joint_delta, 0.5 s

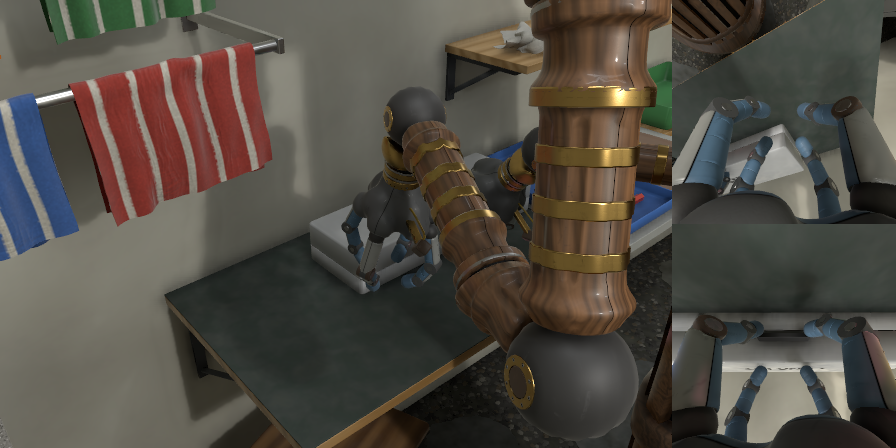R joints -27 -23 -2 114 -22 -55 -10, 501 -104 864, 65 0 -76, 53 71 46, 85, tips 0 -52 179, 51 0 179, -2 53 178, -54 1 179. L joints -37 -27 17 134 3 -97 -46, 386 191 939, 21 0 -98, -34 94 -7, 59, tips 0 40 179, 40 0 179, 0 -39 179, -40 0 178. Torso joints 568. Base. Camera -262 750 1541, 70 -50 -52, -60 -80 -5

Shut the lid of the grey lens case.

R500503501503506488493497i500501501m506497501r506497500 L500500500501500499500501t500501500i500500500m500500500r500500500 B500500500
